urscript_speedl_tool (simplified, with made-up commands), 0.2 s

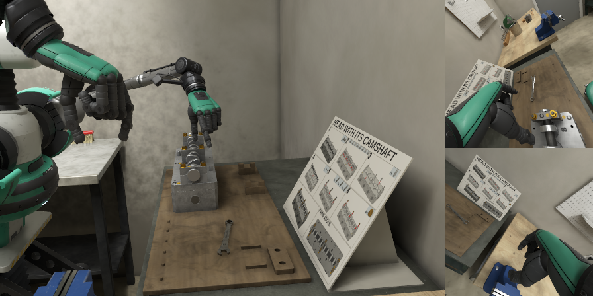R -181 126 588, 0 100 0, 100 0 7, 30, tips 15 16 125, 15 78 126, 6 44 74, -10 40 66, -22 39 59. L -70 272 1119, 2 100 -5, -40 5 91, 66, tips 16 7 124, 15 -104 124, 7 -44 74, -10 -40 66, -22 -39 59. Base. Camera 1341, -1 26 97, 100 5 0

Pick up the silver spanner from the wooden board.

right: speedl(in_tool([0.000, 0.000, 0.000, 0.00, 0.00, 0.00]), a=5)
right: rq_move(174)
right: set_thumb([0.000, 0.000, 0.000])
right: set_index([0.000, 0.000, 0.000])
right: set_middle([0.000, 0.000, 0.000])
right: set_ring([0.000, 0.000, 0.000])
right: set_little([0.000, 0.000, 0.000])
left: speedl(in_tool([0.000, 0.000, 0.000, 0.00, 0.00, 0.00]), a=5)
left: rq_move(69)
left: set_thumb([0.000, 0.000, 0.000])
left: set_index([0.000, 0.000, 0.000])
left: set_middle([0.000, 0.000, 0.000])
left: set_ring([0.000, 0.000, 0.000])
left: set_little([0.000, 0.000, 0.000])
set_base([0.000, 0.000, 0.00])
